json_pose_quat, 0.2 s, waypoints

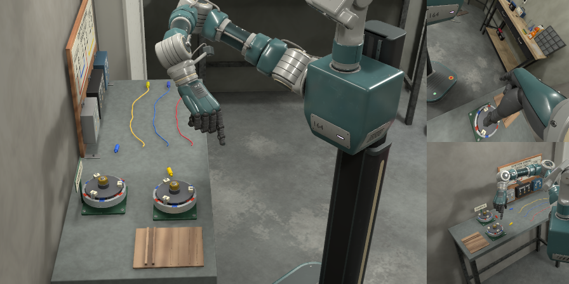R 399 -151 220, -1 -1 -100, -3 100 -1, 72, tips 15 -12 123, 15 104 124, 7 44 75, -10 40 66, -21 39 60. Base. Camera 1256 846 1063, -55 -62 -55, -75 66 1
{"arm": {"position": [0.399, -0.151, 0.220], "rotation": [0.005, 0.017, -1.000, 0.003], "gripper": 0.072, "thumb": [0.015, -0.012, 0.123], "index": [0.015, 0.104, 0.124], "middle": [0.007, 0.044, 0.075], "ring": [-0.010, 0.040, 0.066], "little": [-0.021, 0.039, 0.060]}, "base": [0.000, 0.000, 0.000]}

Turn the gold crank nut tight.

{"done": true}
